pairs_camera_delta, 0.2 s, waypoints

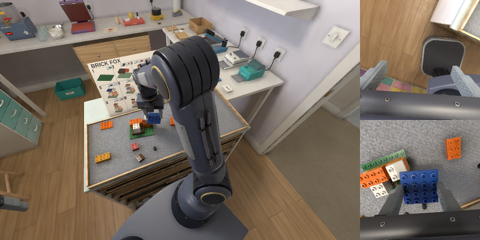R -125 -20 687, 0 61 79, 100 1 -1, 56. L -453 254 342, 0 61 79, 76 -51 40, 110. Base. Head -40 52. Camera 660, 0 -61 -79

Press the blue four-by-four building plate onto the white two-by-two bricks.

R: position x=-60 y=-1 z=-5 rotation rx=+0.0 ry=-5.6 rz=-6.4 grip=-10 | L: position x=+0 y=+0 z=+0 | base forward=+0 left=+0 turn_left=+0.0 | head pan=+0.1 tilt=+0.0
